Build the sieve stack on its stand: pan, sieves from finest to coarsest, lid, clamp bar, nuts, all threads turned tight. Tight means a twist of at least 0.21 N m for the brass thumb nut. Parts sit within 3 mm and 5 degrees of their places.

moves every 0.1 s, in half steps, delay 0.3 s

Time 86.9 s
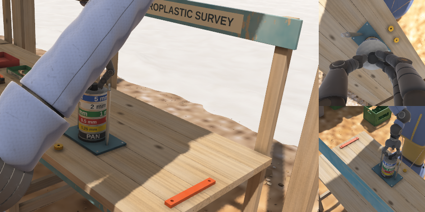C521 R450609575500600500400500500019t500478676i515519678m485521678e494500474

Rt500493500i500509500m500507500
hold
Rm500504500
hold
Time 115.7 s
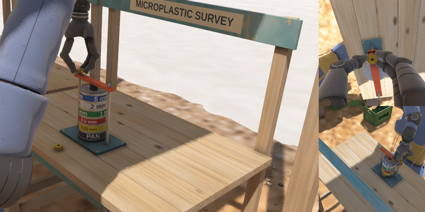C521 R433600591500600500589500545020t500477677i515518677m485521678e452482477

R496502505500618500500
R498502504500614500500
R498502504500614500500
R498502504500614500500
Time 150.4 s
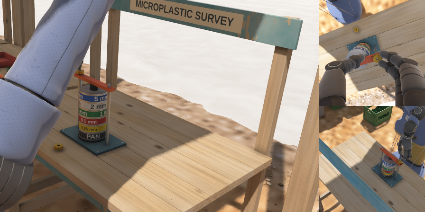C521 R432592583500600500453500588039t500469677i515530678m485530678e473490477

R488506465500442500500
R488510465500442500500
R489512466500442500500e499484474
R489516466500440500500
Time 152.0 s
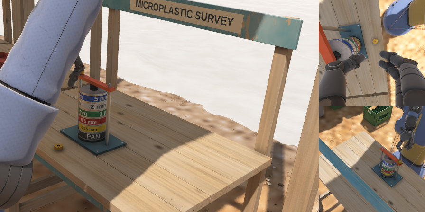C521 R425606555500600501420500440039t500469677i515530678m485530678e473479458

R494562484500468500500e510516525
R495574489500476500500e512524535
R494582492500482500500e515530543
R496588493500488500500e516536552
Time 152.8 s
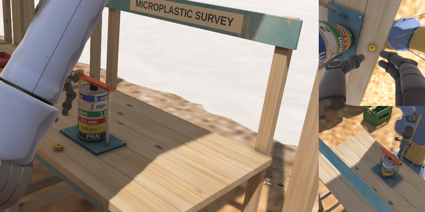C521 R424633550500600500450500414038t500469677i515530678m485530678e473484468

R499542498500500500500e512524528
R497528499
R497516499
R497506499
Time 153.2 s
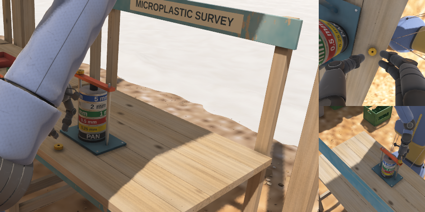C521 R424648550500600500450500414038t500469677i515530678m485530678e475492479

hold
hold
hold
hold
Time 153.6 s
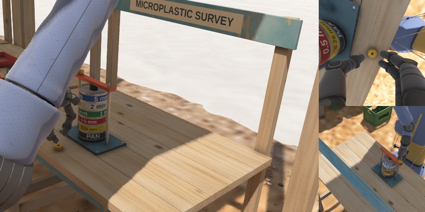C521 R424651550500600500450500414038t500469677i515530678m485530678e475493480

hold
R497504499
R497510499
R499520498
R499528498
R499534498
R499534498
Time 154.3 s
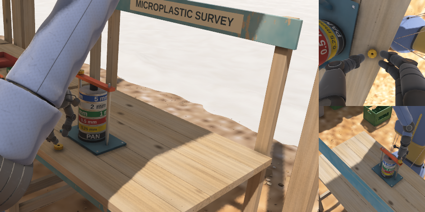C521 R424653550500600500450500414038t500469677i515530678m485530678e475494482

R497526499e504516517
R497516499e501510512
R497508499
hold
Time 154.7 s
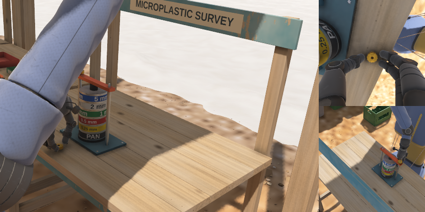C521 R424659550500600500450500414038t500469677i515530678m485530678e476498485

Rt500499500
R497504499
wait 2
Rt500504500i500496500m500496500
R497502499
Ri500496500
Rt500505500i500496500m500496500
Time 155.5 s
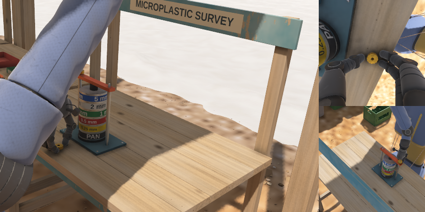C521 R424660550500600500450500414038t500469676i515530678m485530678e475498487

Ri500496500m500496500
Rt500505500i500496500m500496500
Rt500505500i500496500m500496500
Rt500505500i500496500m500496500
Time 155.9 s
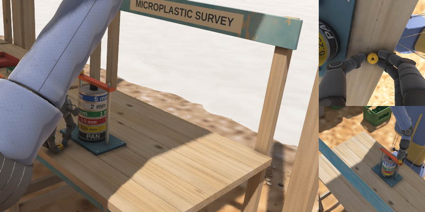C521 R424660550500600500450500414029t500473676i515525678m485525678e475498487

Rt500505500i500496500m500496500
Rt500501500i500499500m500501500
Rt500505498i500498499m500497499
Rt500509497i500495498m500494498
Rt500513495i500492497m500491497
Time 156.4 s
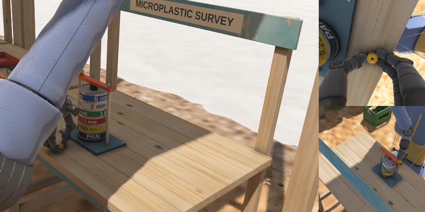C521 R424660550500600501450501414024t500475677i515521678m485522678e475498486

Rt500512496
Ri500492497m500491497
hold
hold
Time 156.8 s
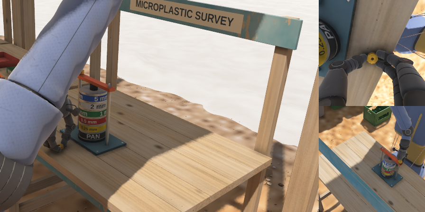C521 R424660550500600500450500414021t500477676i515521678m485521678e475498487

Ri500492498
hold
hold
R497496499
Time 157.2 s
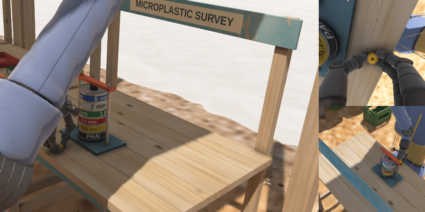C521 R424660550500600500450500414021t500477676i515520677m485521678e475498487

R497488499500498500500
R497474499500496500500
R499460498500494500500
R500444500500492500500e498472465
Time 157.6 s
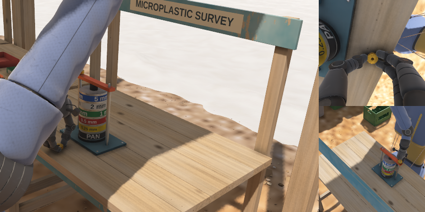C521 R424660550500600500450500414021t500477676i515520678m485521678e475498486

R501434502500488500500e495466457
R501420502500484500500e494460448
R503412501500482500500e495460443
R506406501499476498500e493458440
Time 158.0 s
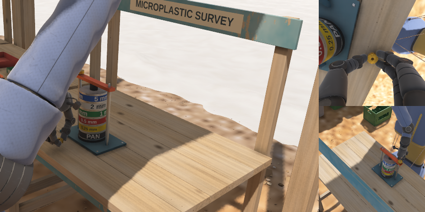C521 R424651550500600500454500411021t500477676i515520678m485521678e474492479

R508408502499470498500e490460442
R512414504500464500500e488462443
R517424503500460500500e493470450
R518436502500456500500e514488464
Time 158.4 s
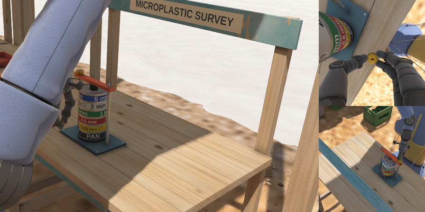C521 R426633550500600500468500405021t500477676i515520678m485521678e472482466

R522442504499450498500e520494469
R527452504499446498500e526500478
R528458503499444498500e525502480
R529464504500442500500e518498481
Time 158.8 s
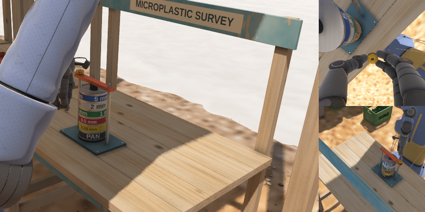C521 R430618551500600501498501400021t500477676i515520678m485521678e472478457

R529466504500440500500e522502483
R529466504499440498500e522502485
R529466504499440498500e528508488
R532464505500440500500e516500484
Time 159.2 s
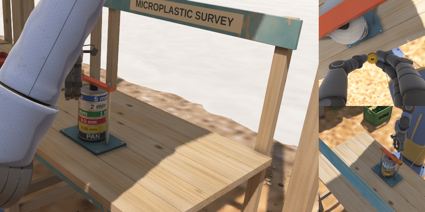C521 R435610551500600500534500406021t500477676i515520678m485521678e475477453

R532466505500440500500e516500484
R529466504499442498500e514502488
R531470503499442498500e520508491
R535474505500440500500e520506491
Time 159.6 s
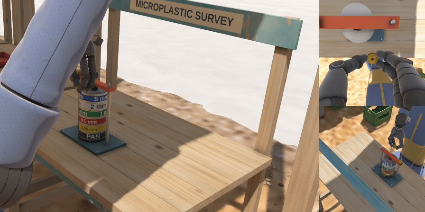C521 R444602552499600500574501433021t500477676i515520678m485521678e480477448

R537478504500440500500e512502489
R537482504501440497500e518506495
R537484504501440497500e518508495
R538490506500444500500e527514501
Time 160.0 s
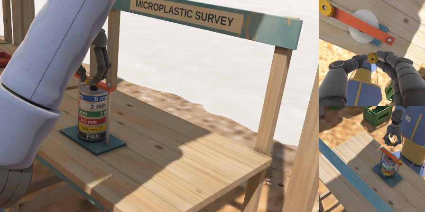C521 R451597553499600500595501470021t500477676i515520678m485521678e483478446

R535496505500450500500e522512500
R532500505500456500500e512506499
R526502502501462497500
R518500502501470497500
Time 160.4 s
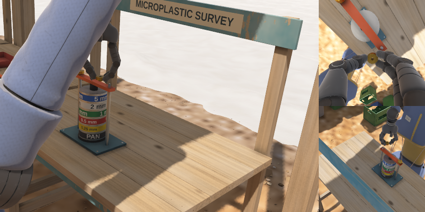C521 R460594554499600500599501511021t500477676i515520678m485521678e487479445

R514502503499478498500
R508502502500486500500
R503502501500492500500
hold
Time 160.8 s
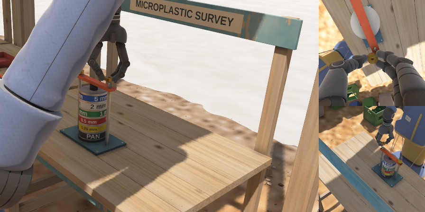C521 R465595555500600500594500534021t500477676i515520678m485521678e486479444

hold
hold
hold
hold
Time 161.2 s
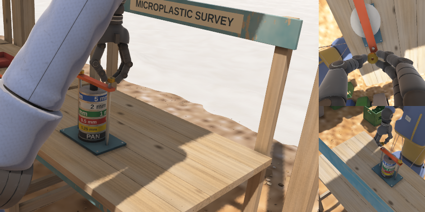C521 R466595555500600500591500541021t500477676i515520678m485521678e485479445

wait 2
R497500502500498500500
R495500503500496500500t500510497i500491497
R494502506500492500500
R494502509502490499500
R492504513502488499500
R493504514500484500500
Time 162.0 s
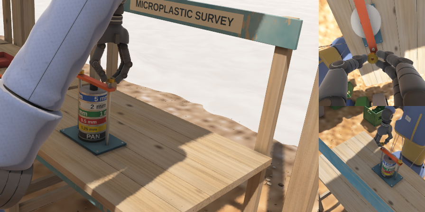C521 R466596556500600500590500544021t500477676i515520678m485521678e485479445

R493504514500486500500
R493502512500488500500
R493500507500490500500
R493498504
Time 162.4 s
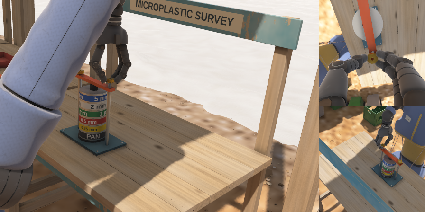C521 R466597558500600500586500551021t500477676i515520678m485521678e484479447

hold
hold
hold
hold
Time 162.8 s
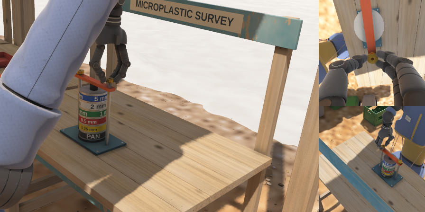C521 R465597560500600500583500556021t500477676i515520678m485521678e482479449

R498500501
R500502500
R499504498
R497506499
R496508501
R497510499
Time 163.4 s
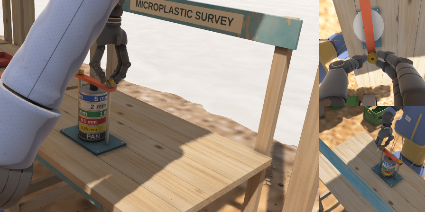C521 R465598560500600500583500556021t500477676i515520678m485521678e483479449

R497512499
R497508499
hold
hold
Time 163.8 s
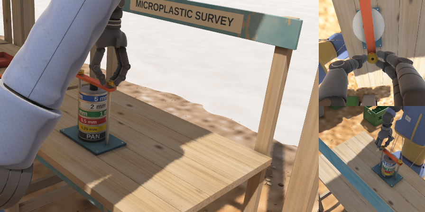C521 R465600560500600500583500556020t500476676i515519677m485520677e484480450

R498502501500528500500
R498502501500558500500
R497502502500584500500
R497502502499600498500
R498502504499606498500
